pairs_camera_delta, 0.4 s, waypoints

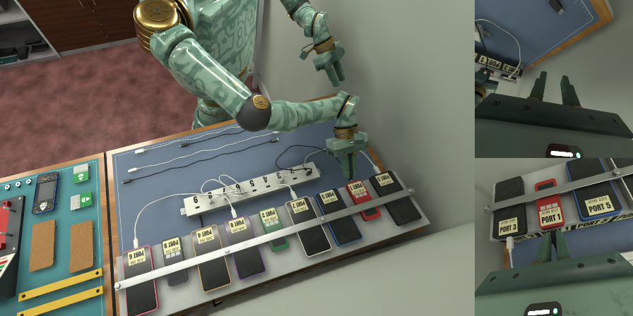R 350 47 768, 22 93 29, -96 26 -13, 11. L 369 -283 899, 52 76 40, 69 -64 34, 29. Base. Camera 832, -1 -47 -88

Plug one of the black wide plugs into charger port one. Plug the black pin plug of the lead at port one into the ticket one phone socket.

R: position x=+1 y=+5 z=-2 rotation rx=-0.6 ry=-0.2 rz=-0.4 grip=-11 | L: position x=+0 y=+0 z=+0 | base forward=+0 left=+0 turn_left=+0.0
